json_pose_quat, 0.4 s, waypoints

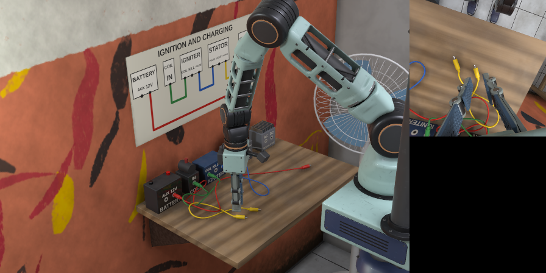R 437 72 61, 0 0 -100, -54 84 0, 26. Base. Camera -481 1093 986, 63 -62 -46, -72 -70 -5
{"arm": {"position": [0.437, 0.072, 0.061], "rotation": [0.001, 0.282, -0.959, 0.002], "gripper": 0.026}, "base": [0.000, 0.000, 0.000]}

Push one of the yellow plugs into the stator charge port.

{"arm": {"position": [0.438, 0.070, 0.025], "rotation": [0.001, 0.261, -0.965, 0.002]}}
